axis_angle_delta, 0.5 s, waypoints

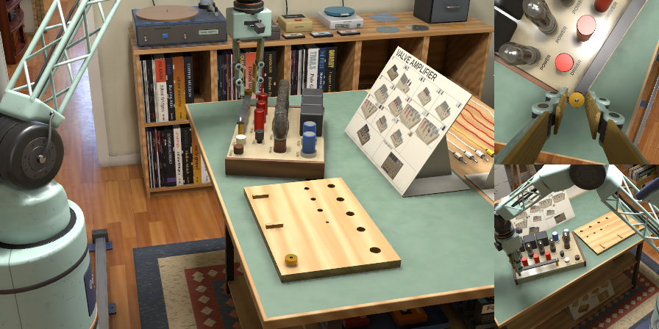R 648 581 126, -1 0 -100, -100 -10 1, 34. Camera 233 -1270 809, 19 87 -45, 98 -22 0

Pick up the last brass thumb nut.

position: -0.1 -0.9 4.4; rotation: 0.11 -0.19 0.98 0.2
